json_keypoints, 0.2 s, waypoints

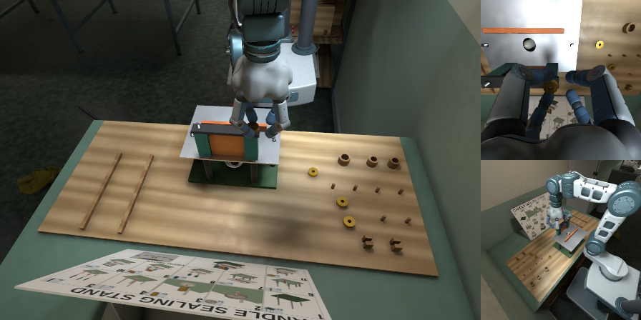R 502 22 1083, 1 0 -100, 75 66 1, 35, tips 0 -28 158, 24 0 157, 0 26 157, -31 0 159. Base. Camera 927 32 1500, -61 -9 -78, -7 100 -6
{"arm": {"points": [501.2, 22.5, 1203.0, 481.8, 3.9, 1082.8, 523.0, 40.6, 1083.2], "thumb": [0.0, -28.0, 157.9], "index": [24.1, 0.0, 157.1], "middle": [0.0, 26.2, 157.4], "ring": [-31.2, 0.0, 159.0]}, "base": [0.0, 0.0, 0.000]}

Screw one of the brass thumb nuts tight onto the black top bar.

{"arm": {"points": [484.7, 5.5, 1202.9, 465.4, -11.6, 1082.9, 504.3, 22.8, 1082.9], "thumb": [0.0, -23.9, 156.9], "index": [26.0, 0.0, 158.0], "middle": [0.0, 26.6, 157.2], "ring": [-25.7, 0.0, 158.1]}, "base": [0.2, 0.0, 0.001]}
